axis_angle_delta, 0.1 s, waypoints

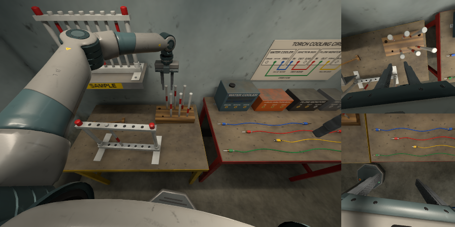R 411 -538 481, 0 0 -100, 0 -100 0, 128. L 725 121 375, -2 0 -100, 10 -99 0, 41. Base. Camera 133 9 827, 64 10 -76, 15 -99 0

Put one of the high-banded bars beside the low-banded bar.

right position: 0.0 0.0 0.0; rotation: -0.11 -0.94 0.32 0.1
left position: 2.0 -2.1 -2.7; rotation: -0.03 -0.99 -0.10 1.1
base: 0.0 -0.1 0.0
